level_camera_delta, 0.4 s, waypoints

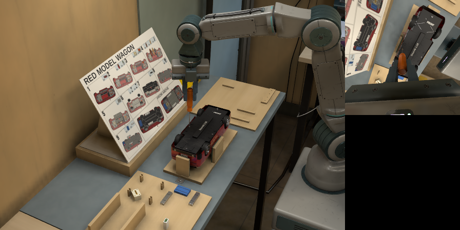R 42 763 1209, -1 100 0, 100 1 2, 17. Camera 983, -1 57 82, 100 2 0

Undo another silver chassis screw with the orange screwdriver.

R499500500500613500483
